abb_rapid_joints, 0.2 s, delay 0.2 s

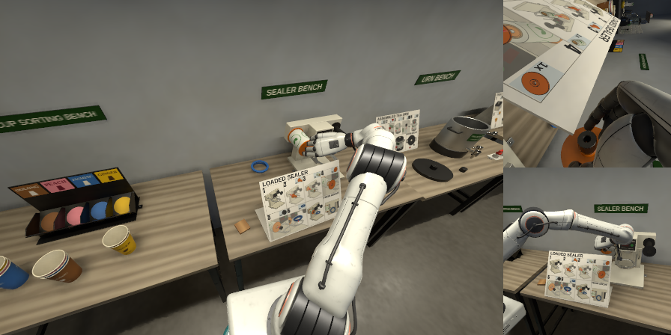R joints 45 50 62 28 101 152, 713 -339 239, 77 9 -64, -12 99 -1, 36, tips 21 26 176, 22 106 178, 9 62 104, -14 57 93, -30 55 84. Torso joints 556. Base. Camera 23 137 829, 72 -15 -67, -21 -98 0
MoveAbsJ [45.4,49.9,62.4,27.8,101.1,152.5], vmax, fine, tool0;
g_MoveTo 36.3;
Set_thumb [21.4,26.3,176.4];
Set_index [21.8,105.7,178.1];
Set_middle [8.8,62.0,104.5];
Set_ring [-13.9,56.8,93.4];
Set_little [-30.0,55.3,83.7];
Set_torso [556.0];
Set_base [0.0,0.0,0.0];

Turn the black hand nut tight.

MoveAbsJ [46.4,52.8,55.7,25.8,104.9,153.2], vmax, fine, tool0;
g_MoveTo 25.4;
Set_thumb [21.3,25.9,176.4];
Set_index [21.8,105.5,178.1];
Set_middle [8.8,62.1,104.9];
Set_ring [-14.0,57.1,92.9];
Set_little [-29.9,55.3,84.2];
Set_base [0.0,0.1,0.0];
